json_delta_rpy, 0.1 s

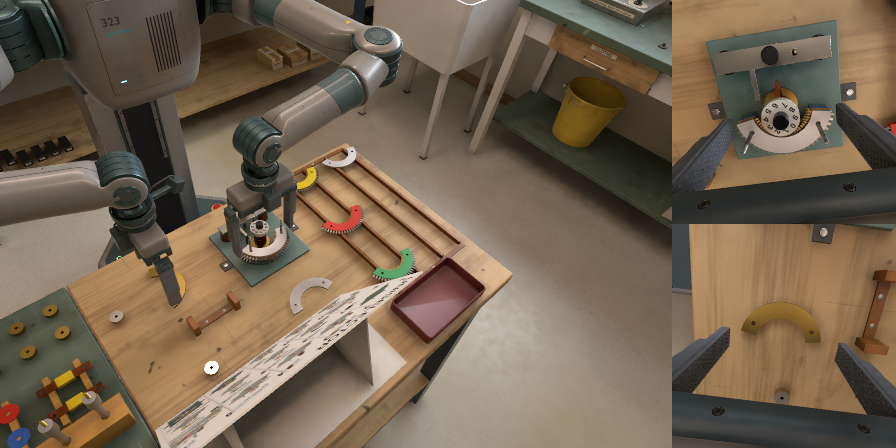R 500 -221 54, 0 0 -100, 100 -2 0, 128. L 544 3 52, 0 0 -100, 0 100 0, 123. Base. Camera 1067 -339 821, -44 48 -76, 66 75 9

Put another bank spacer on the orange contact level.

{"left": {"position": {"x": 2.6, "y": 2.1, "z": 22.2}}}
